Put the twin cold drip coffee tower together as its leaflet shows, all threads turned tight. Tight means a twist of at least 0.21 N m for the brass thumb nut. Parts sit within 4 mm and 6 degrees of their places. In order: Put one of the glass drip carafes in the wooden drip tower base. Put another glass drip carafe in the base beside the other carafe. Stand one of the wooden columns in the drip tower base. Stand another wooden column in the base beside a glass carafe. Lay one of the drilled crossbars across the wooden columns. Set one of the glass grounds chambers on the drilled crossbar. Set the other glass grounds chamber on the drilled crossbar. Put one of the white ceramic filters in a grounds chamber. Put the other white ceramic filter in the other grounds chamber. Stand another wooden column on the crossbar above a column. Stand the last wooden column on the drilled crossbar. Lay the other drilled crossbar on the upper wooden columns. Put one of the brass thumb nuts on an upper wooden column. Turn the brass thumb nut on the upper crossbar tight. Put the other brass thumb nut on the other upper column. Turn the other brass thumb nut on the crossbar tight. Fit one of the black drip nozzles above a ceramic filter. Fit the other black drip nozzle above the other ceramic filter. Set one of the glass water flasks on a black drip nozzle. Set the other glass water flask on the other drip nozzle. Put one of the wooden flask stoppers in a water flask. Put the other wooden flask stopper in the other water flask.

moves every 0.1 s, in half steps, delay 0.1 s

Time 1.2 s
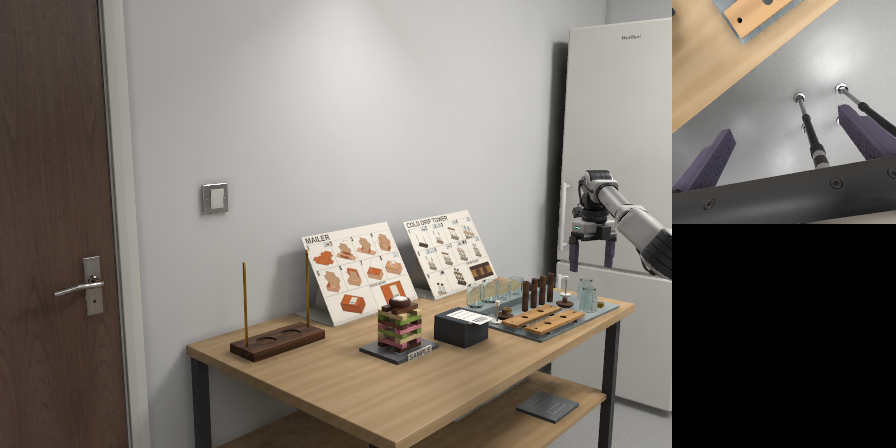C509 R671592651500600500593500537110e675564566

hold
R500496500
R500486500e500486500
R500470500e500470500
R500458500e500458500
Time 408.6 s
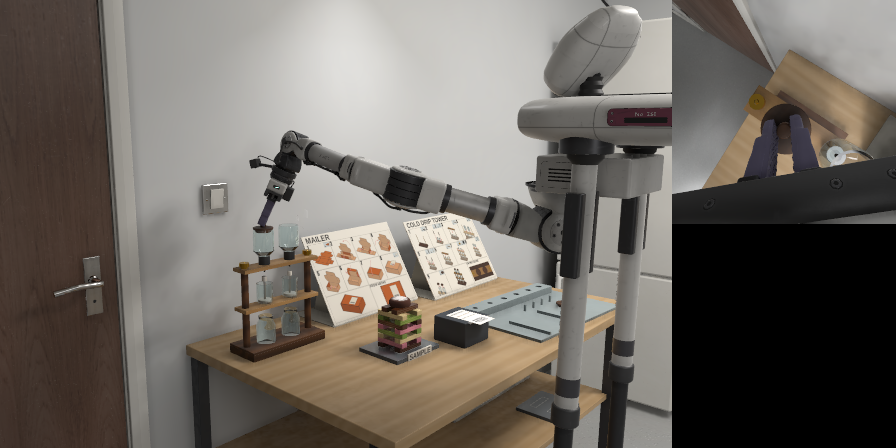C509 R449562662459591501501499600014e539531604

hold
hold
hold
hold
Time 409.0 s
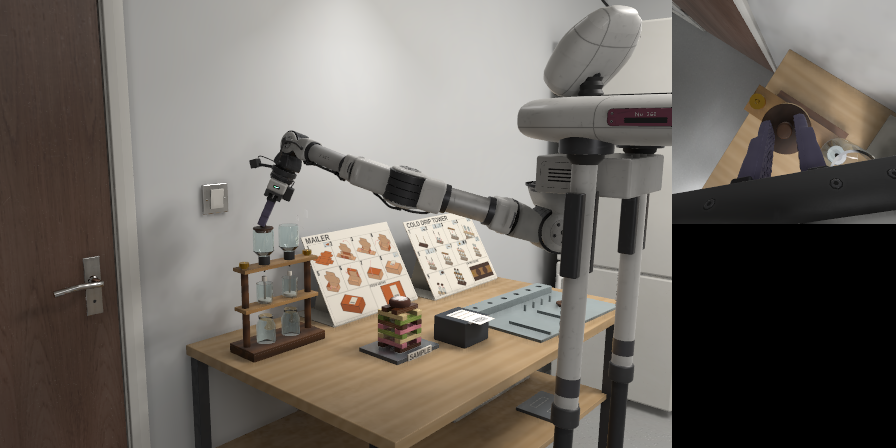C509 R449562662459591501501499600027e539531603

hold
hold
R500482500
R500464500
R504454501
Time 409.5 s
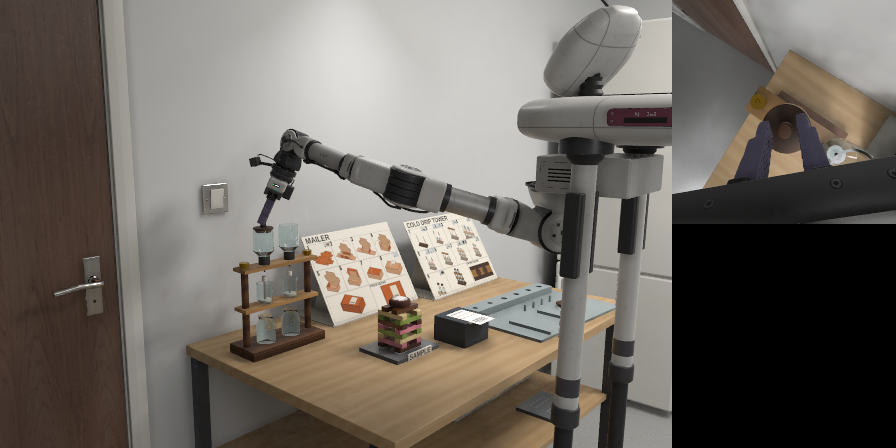C509 R449560662459591501501499600026e539530604

R511456504
R536456517
R564462528
R590476539e503486465
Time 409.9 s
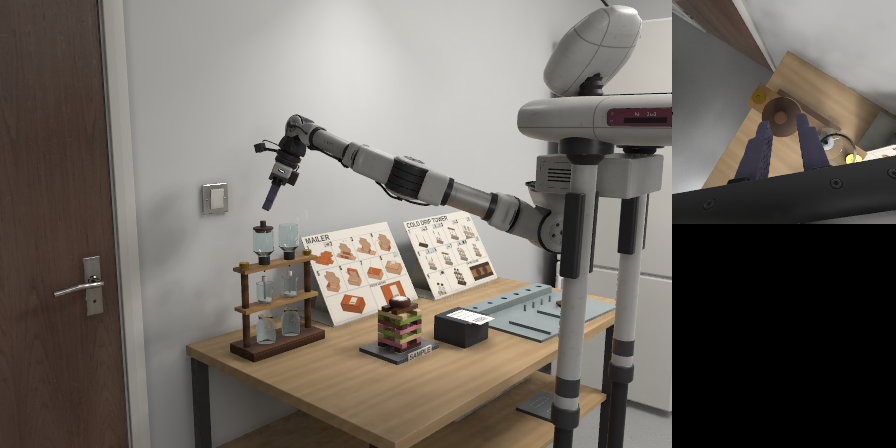C509 R454551665459591501501499600026e540526605

R606498547
R613514552
R613524552
R611532551
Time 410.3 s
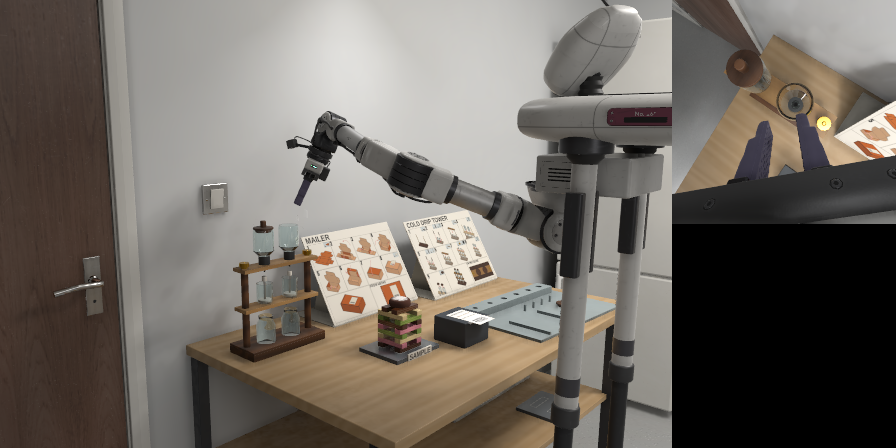C509 R476550675458591501501499600026e541523598

R610536553501500498503
R608542554
R606546553
R603552555
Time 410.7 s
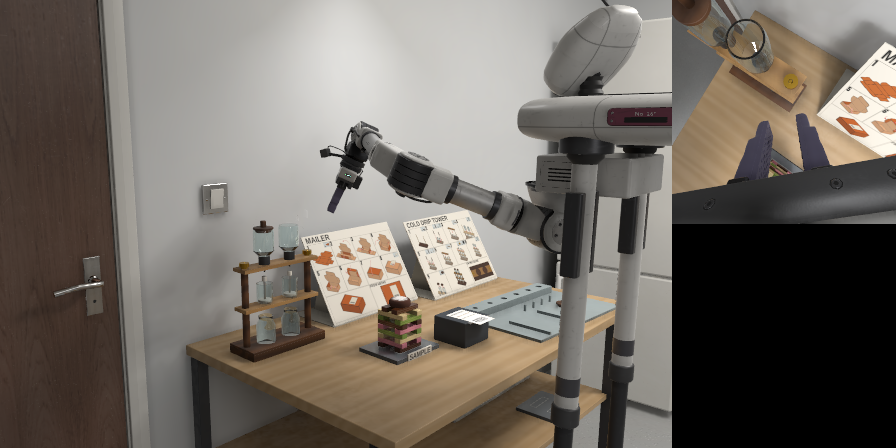C509 R498557686458591501501499600026e541523598

R601554554e494516541
R599558553e494520547
R598560552e496520552
R596560552
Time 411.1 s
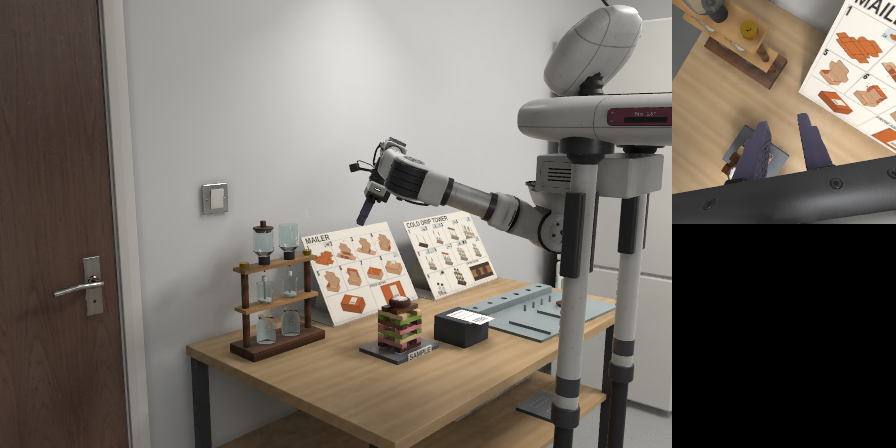C509 R519569698459591501501499600029e540526606

R596562552
R596564552
R596562550
R597562548
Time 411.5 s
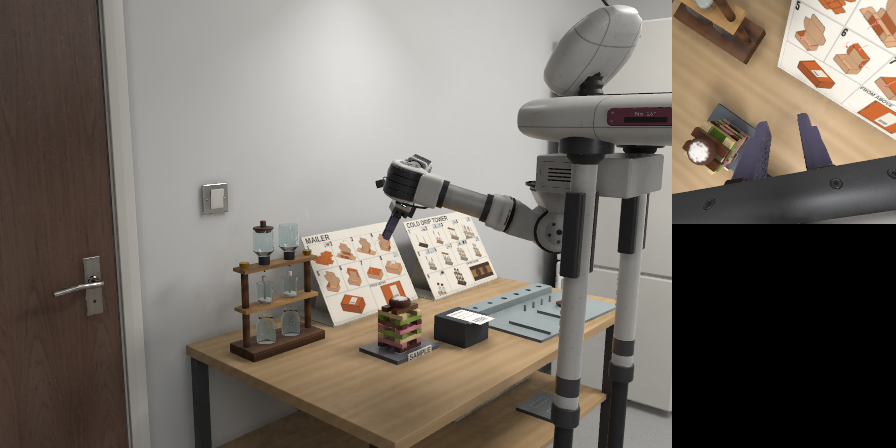C509 R539582709459591501501499600029e540530619

R599560549
R600558547e522530580
R603556544e527534582
R604556542
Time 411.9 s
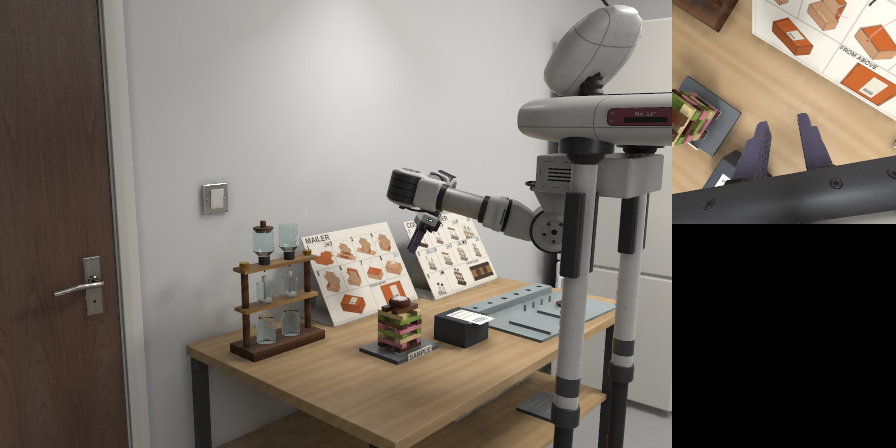C509 R560595719459591501501499600029e544535635

R606552541
R609548540
R610546538499500497500
R612542537
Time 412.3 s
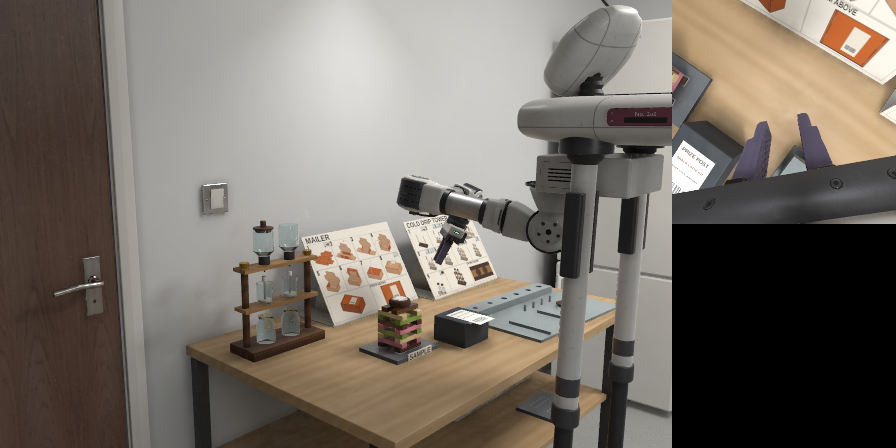C509 R583606728459591501501499600029e552541653

R614538533
R617536530
R616532527e574532567
R619528526
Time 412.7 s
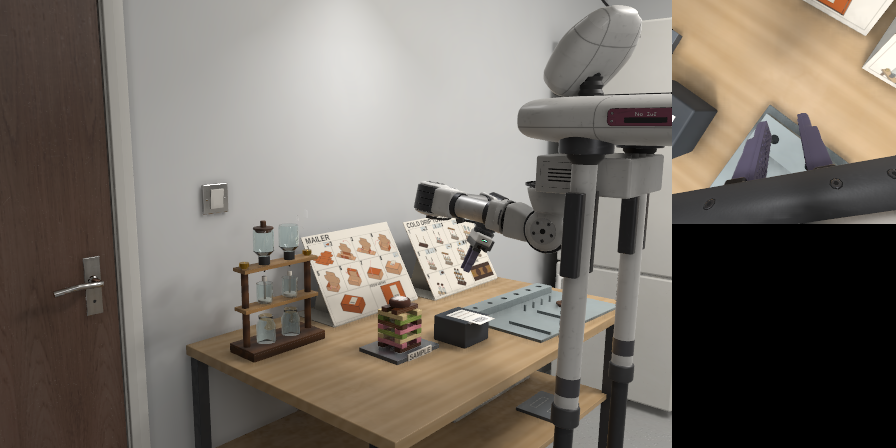C509 R607614736459591500501500600029e566546670

R620526524
R621522521e599496555
R622518519e600492547
R623514517
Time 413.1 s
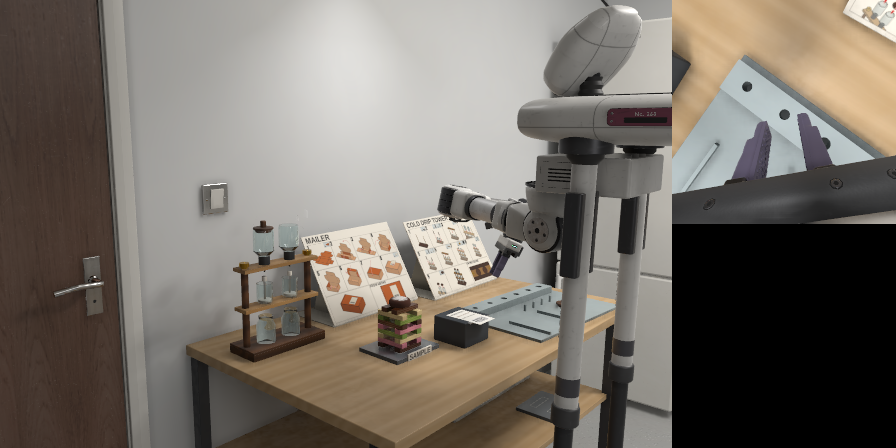C509 R633619741459591500501500600029e585550683

R624514513
R624512513
R625512511
R624516509
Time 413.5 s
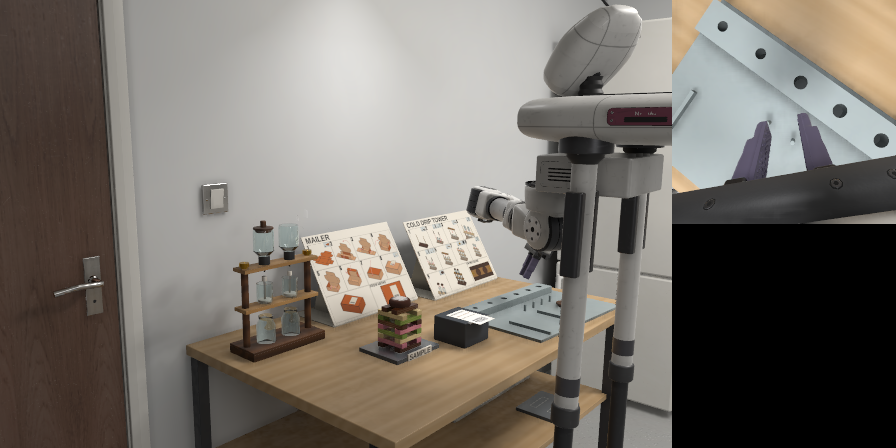C509 R659622744459591500501501600029e607553691

R623520506
R614532505
R602542504
R568544502
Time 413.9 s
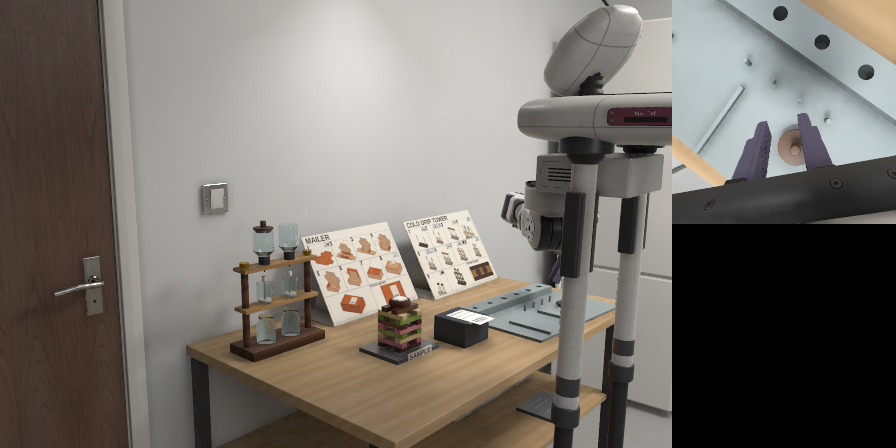C509 R684628745459591499500501600029e633558693

R536538502
R512524503
hold
hold
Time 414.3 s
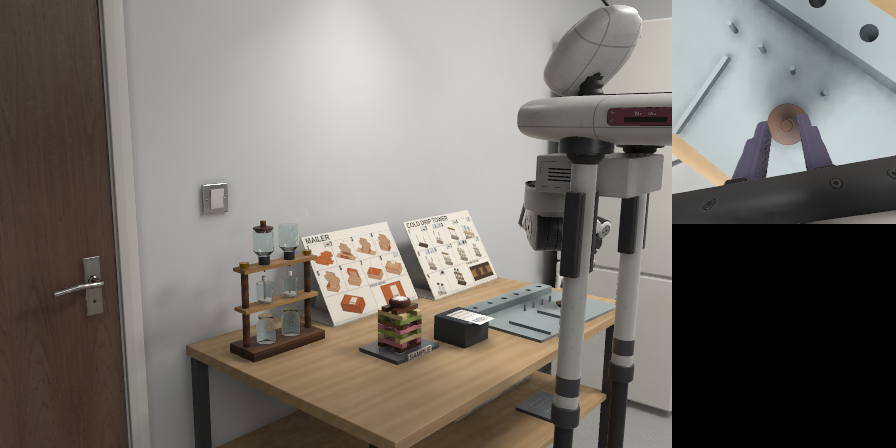C509 R691634746459591500501501600029e646563690

hold
R497510501
R498522499
R498536499
R500540500500500500470
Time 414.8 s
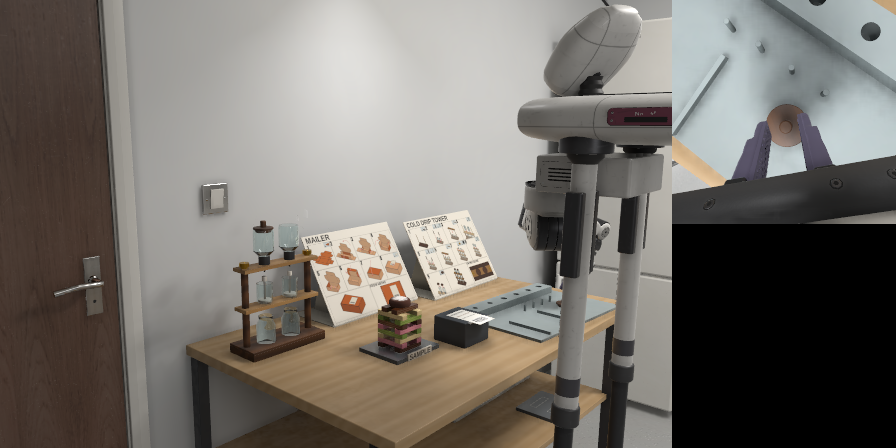C509 R691637746459591500501501600029e646564690

R500534500
R500524500
R500512500
hold
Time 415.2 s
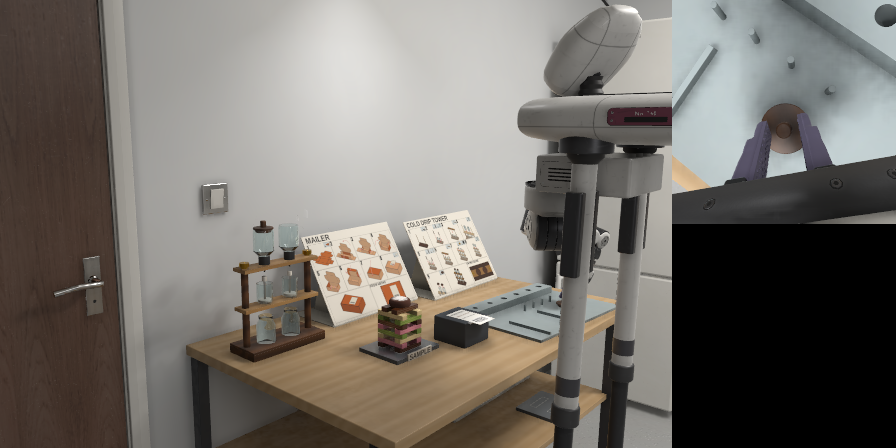C509 R691644746459591500501501600029e647568690

hold
hold
hold
R500488500
R498478499
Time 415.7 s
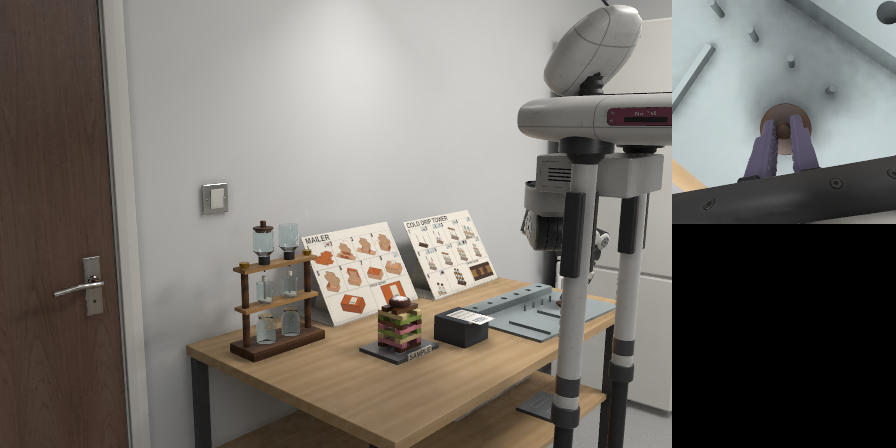C509 R691644746459591500501501600014e647568690

R488474497
R473474493
R447466487
R423456482
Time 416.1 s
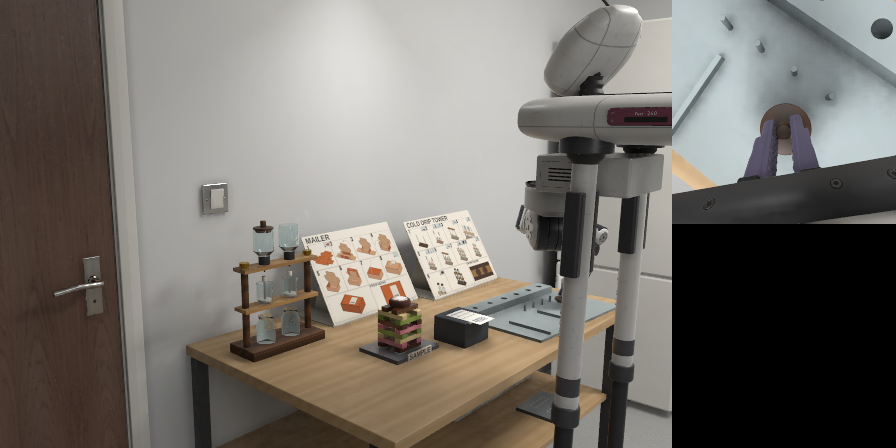C509 R688639745459591500501500600014e642565691

R408450478
R402448476
R400448475
R398450474
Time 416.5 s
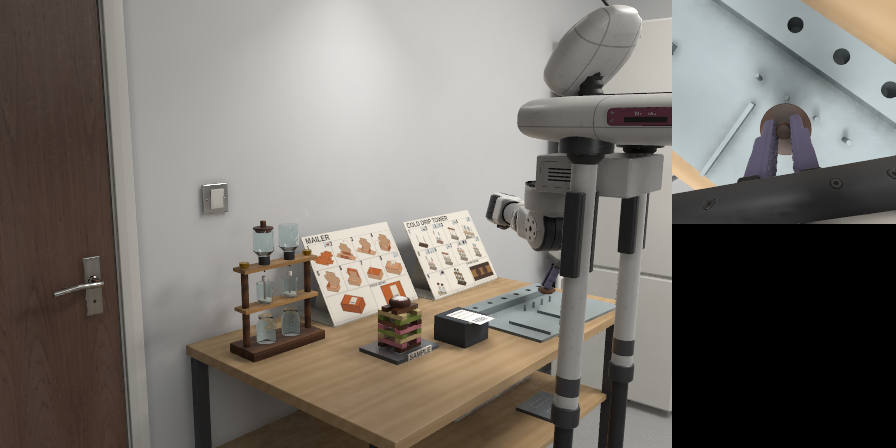C509 R671629741460592501501500600014e619557693

R398450474
R398450474e404442470
R400452475e407438463
R400452475
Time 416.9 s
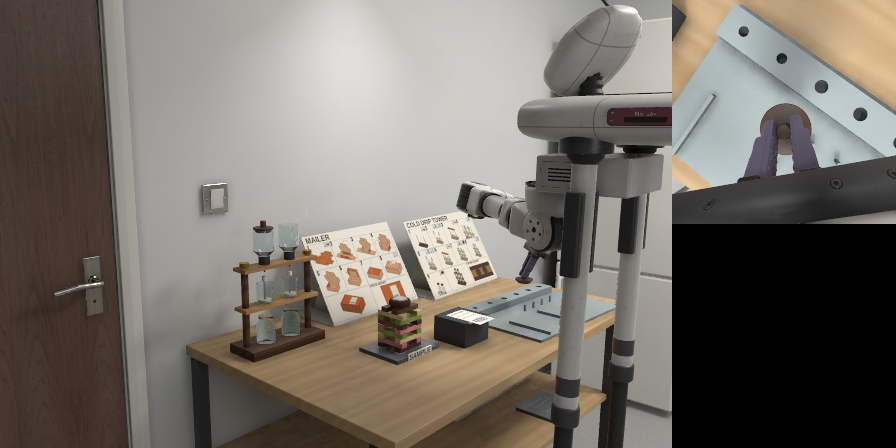C509 R650618735460592501501499600014e597547688

R400450475
R400452475
R398452474
R400452475
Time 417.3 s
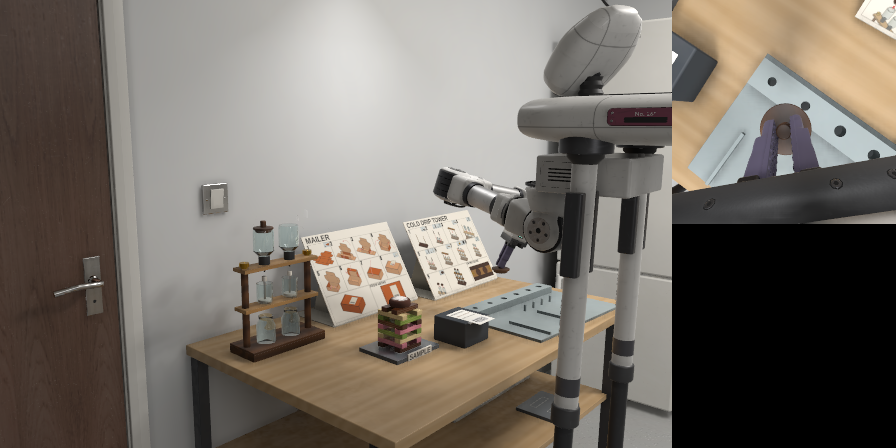C509 R629608729460592501501499600014e579537678

R399452477
R399452477
R400454475
R400452475
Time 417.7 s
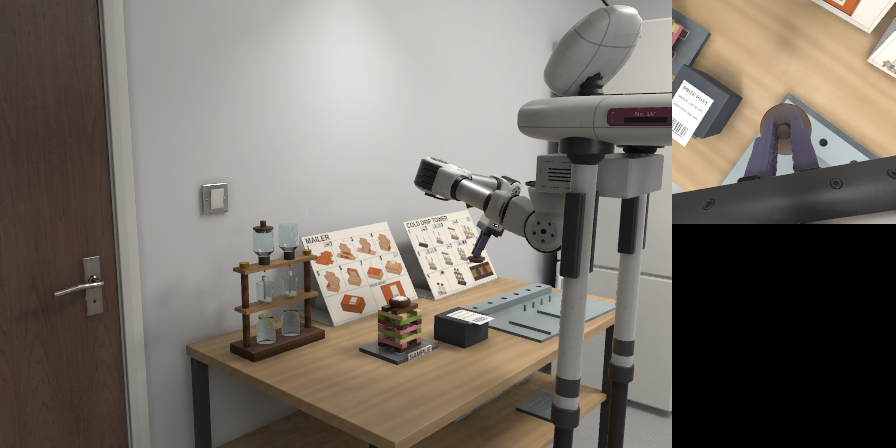C509 R607598724460592501501500600014e564530664

R400454475e447480423
R400452475e448496425
R403450474e455496426
R403448474e465488427
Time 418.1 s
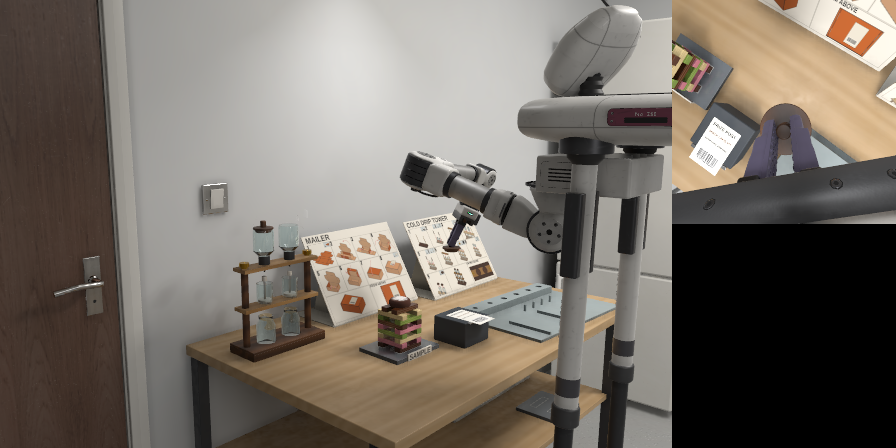C509 R586588718460592501501499600014e553526647

R405444474
R406440475
R408438476
R406440475
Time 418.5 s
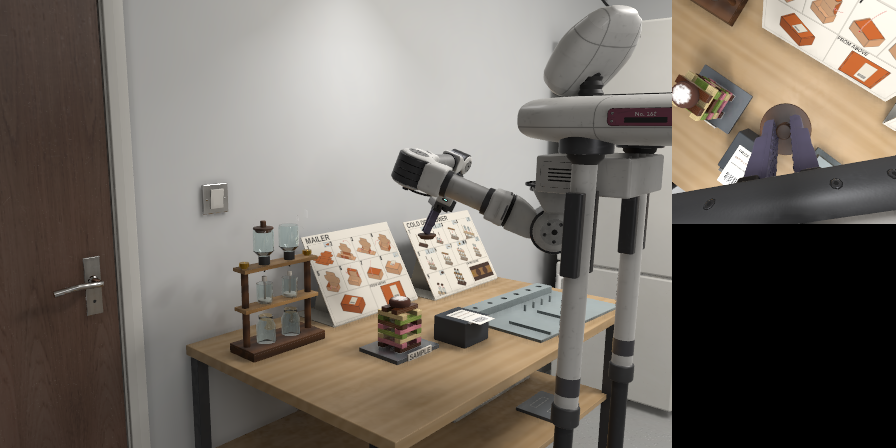C509 R566576712460592501501499600014e547522632

R405442473
R405444473
R405444474
R405446474
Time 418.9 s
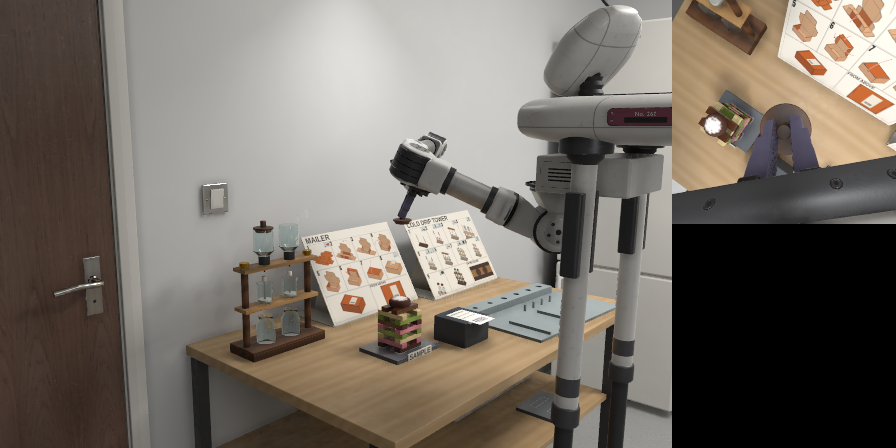C509 R546563706460592501501500600014e545519619

R403448474
R401450473
R401452473
R402452471
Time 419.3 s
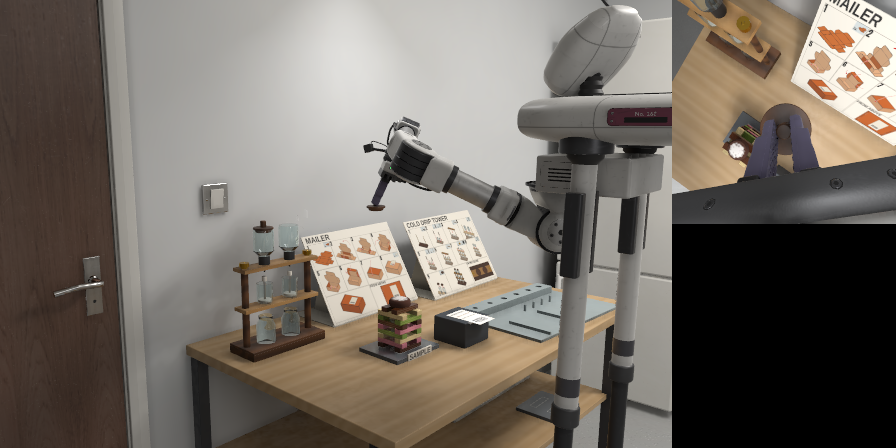C509 R526552700460592501501500600014e545516611

R402456471
R400458470
R397462471
R395464471
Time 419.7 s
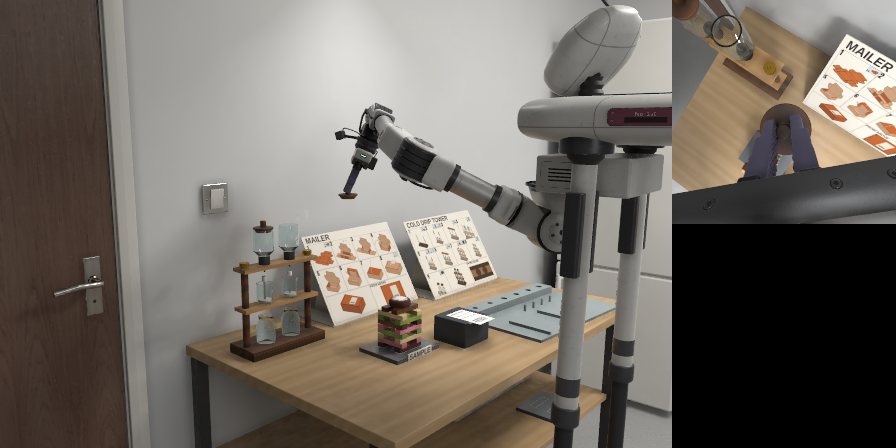C509 R505543694460592501501500600014e545515608

R396470469
R396476469
R399492468
R409508470
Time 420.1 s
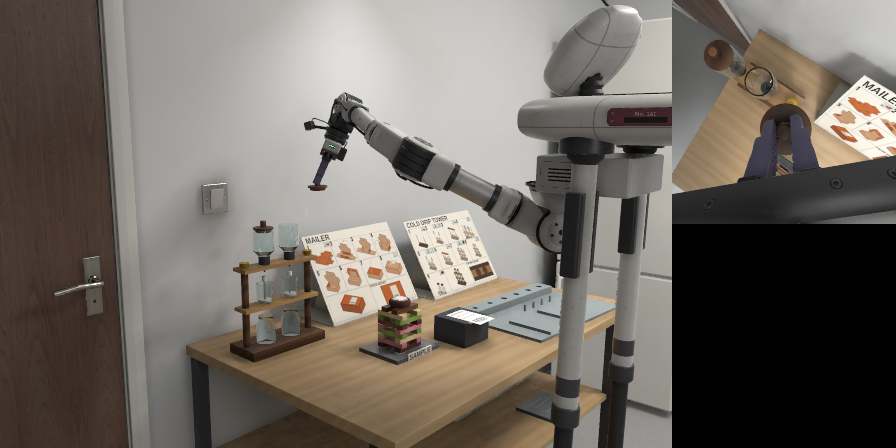C509 R483537687461592501501500600014e545515611

R435522478
R466524488
R487516495
hold
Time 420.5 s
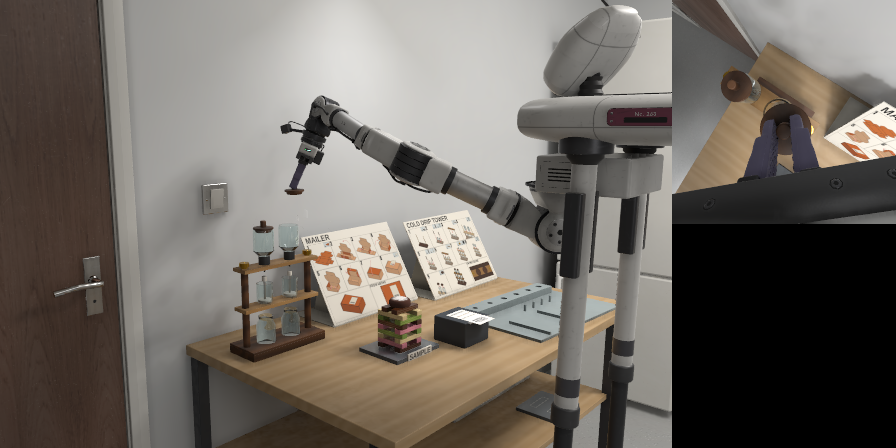C509 R469540682460592501501500600014e544518614

hold
hold
R497516497
R494532493
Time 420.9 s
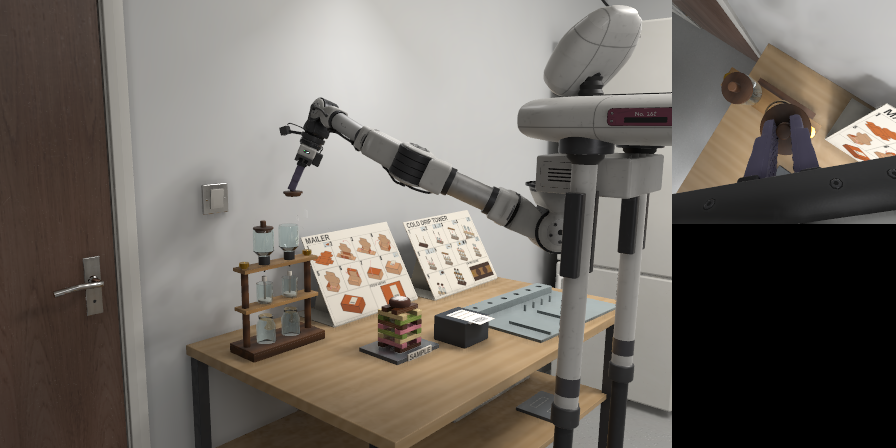C509 R468541681460592501501500600014e544519614

R487554488
R484566485502500501500
R486566486e483538467
R491554490
